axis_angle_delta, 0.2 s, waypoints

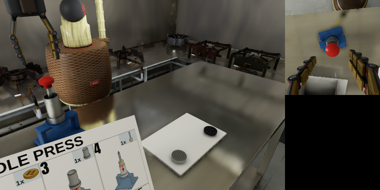R 499 -286 343, 0 0 -100, -2 100 0, 80. Base. Camera 1156 -380 518, -70 53 -48, 61 79 -1

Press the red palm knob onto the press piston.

done
